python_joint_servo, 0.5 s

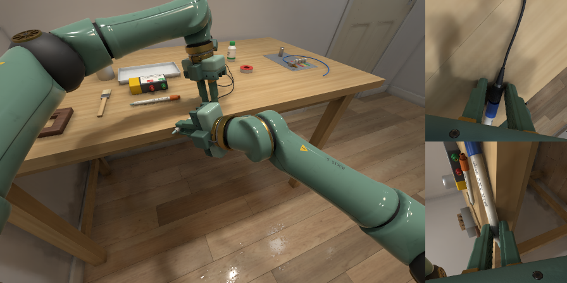R joints 97 -1 -74 89 -127 41 -97, 563 261 8, 14 93 -35, -2 -35 -94, 11. L joints 130 39 -93 70 144 -113 61, 696 255 17, 0 -20 -98, -14 -97 19, 25. Torso joints 46. Camera 297 39 274, 65 34 -68, 46 -89 0
right.servo_j([1.688, -0.014, -1.291, 1.557, -2.218, 0.715, -1.698])
right.gripper.move(0.011)
left.servo_j([2.269, 0.686, -1.615, 1.220, 2.517, -1.976, 1.070])
left.gripper.move(0.025)
torso.move(0.046)

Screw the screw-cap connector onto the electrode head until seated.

right.servo_j([1.688, -0.015, -1.291, 1.557, -2.221, 0.717, -1.696])
right.gripper.move(0.000)
left.servo_j([2.411, 0.461, -1.877, 1.317, 2.344, -2.172, 1.412])
left.gripper.move(0.014)
